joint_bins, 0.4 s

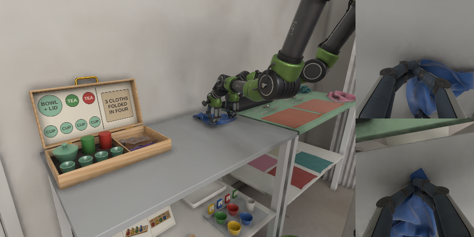R joints -10 18 67 -11 -47 -162, 627 -143 869, -2 0 -100, -100 7 2, 0, tips 0 -9 147, 12 5 148, -12 4 148. L joints -21 13 75 -16 -45 -157, 600 50 884, 8 0 -100, 99 -8 8, 0, tips 0 3 145, 12 -4 147, -12 -4 146. Torso joints 768. Base. Camera -183 898 1290, 74 -58 -32, -62 -78 -1

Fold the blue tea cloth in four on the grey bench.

128 128 129 128 127 127 0 128 146 117 128 114 120 128 114 120 128 128 128 128 128 128 0 128 128 128 128 128 128 128 128 128 128 128 128 128
